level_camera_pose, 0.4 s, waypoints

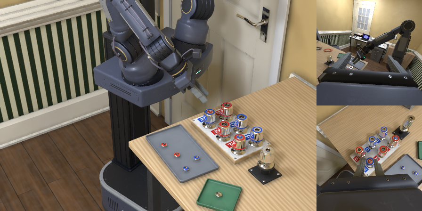R 135 1007 1432, 64 77 -8, -12 0 -99, 28. L 222 755 1709, -61 7 -79, -79 -13 60, 110. Camera 1145, -1 59 81, 100 2 0
R534752608564577492488500401028 L555689677439507421421487560110

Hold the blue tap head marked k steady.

R539762608564577492488500401028 L556689677
